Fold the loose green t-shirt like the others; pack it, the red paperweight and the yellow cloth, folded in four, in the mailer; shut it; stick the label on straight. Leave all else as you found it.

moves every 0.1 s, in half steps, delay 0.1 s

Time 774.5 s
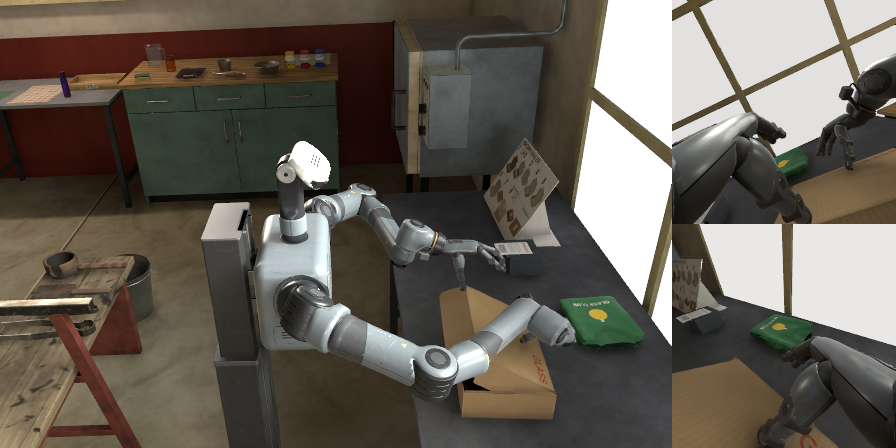C529 R623770577475581552594508532096t518492622i529604624m506607625r482607621e537721493 L585738598548585478413549495096t516512622i529397624m506393624r482393621e511725692

L472520426509506504500
L466522430507504503500e550528446
L459528440504502502500
L455534449
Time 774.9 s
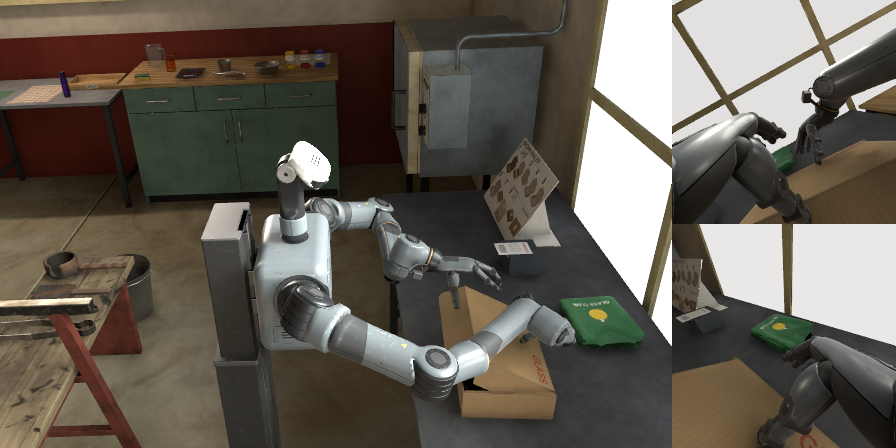C529 R623770577475581553594508532096t518492622i529604624m506607625r482607621e537721493 L579742585546587481412547500096t516512622i529397624m506393624r482393621e520730683

L462530463
L473520477
L487510490
L497504497
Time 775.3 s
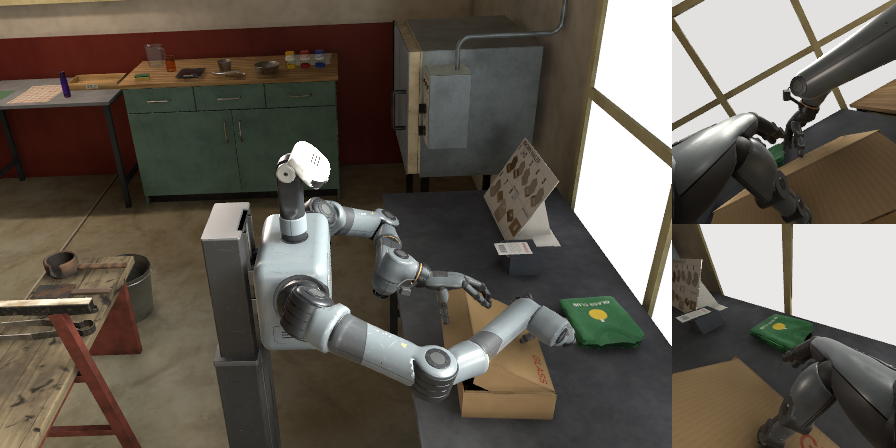C529 R623770577475581553594508532096t518492622i529604624m506607625r482607621e537721493 L572747577546587481412547500096t517512622i529397624m506393624r482393621e523737675

hold
hold
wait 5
R499508502 L508512501
R498508504 L513524501499500502500
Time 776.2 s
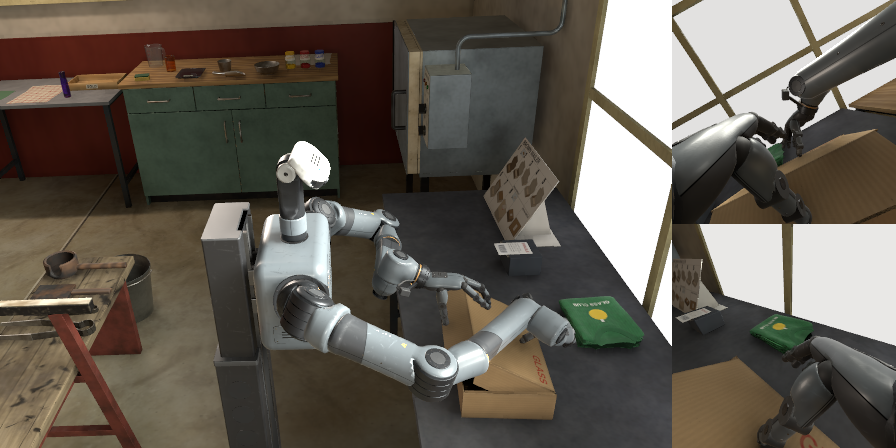C529 R623770577475581553594508532096t518492622i529604624m506607625r482607621e537721493 L572747577546587481412547500096t517512622i529396624m506393624r482393621e523737675

L513528501
R499508502 L511526500e498500504
R499506502 L511526500
L513526499
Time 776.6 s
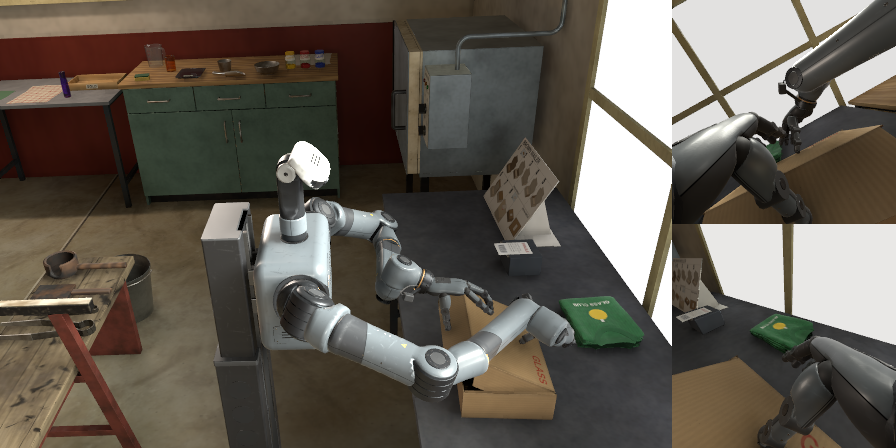C529 R623771577475581552594508533096t517492622i529604624m506607625r482607621e537722493 L574753577545587480411546500096t517514622i529396624m506393624r482393621e522738676

L516526498
R500504500 L516526498
R500504500 L518524499t501497501
R500504500 L519520497
